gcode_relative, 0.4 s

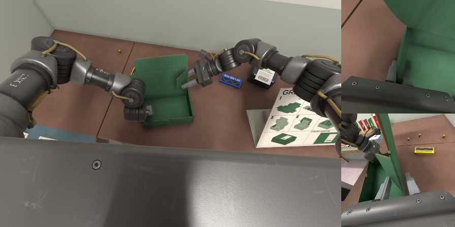R 538 -28 138, -15 82 -55, 98 18 0, 39. L 434 159 24, 43 7 -90, 17 -98 1, 9. Base. Camera 107 3 743, 41 3 -91, 6 -100 0

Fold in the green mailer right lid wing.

T1 G91 G1 X-1.9 Y7.1 Z-0.4 A1.0 B0.1 C0.1 S7.5
T2 G91 G1 X0.0 Y0.0 Z0.0 A0.0 B0.0 C0.0 S8.9
